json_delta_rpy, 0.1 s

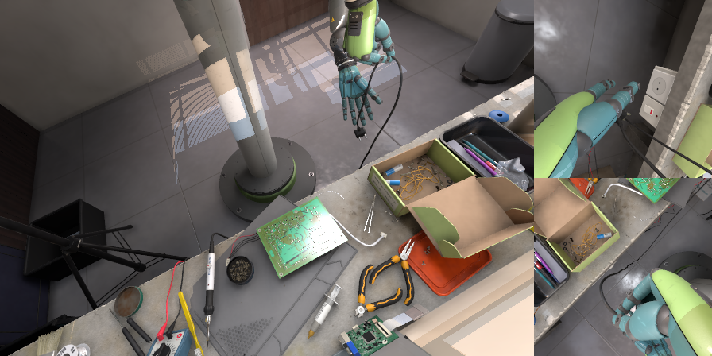R 430 161 792, 34 65 -68, 7 -74 -67, 0, tips 16 42 124, 17 51 126, 7 45 63, -10 43 56, -22 42 51. L 366 201 579, 66 -74 -8, -21 -28 94, 42, tips 69 -88 87, 33 -140 101, 5 -150 106, -22 -141 101, -48 -119 88. Camera 651 -344 1150, -48 25 -84, 68 71 -18

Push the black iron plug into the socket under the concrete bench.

{}
